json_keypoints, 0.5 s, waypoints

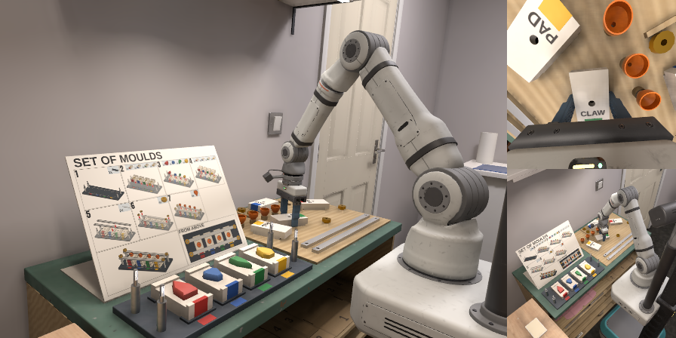R 546 -134 903, 0 0 -100, 92 -39 0, 59. Base. Camera -123 848 1286, 64 -75 -18, -75 -66 6
{"arm": {"points": [546.0, -133.8, 1023.4, 510.0, -118.1, 903.3, 582.4, -149.1, 903.4]}, "base": [0.0, 0.0, 0.000]}

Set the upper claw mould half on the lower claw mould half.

{"arm": {"points": [544.0, -127.5, 1048.4, 511.5, -112.6, 928.4, 576.8, -142.0, 928.5]}, "base": [-0.1, 0.0, 0.000]}
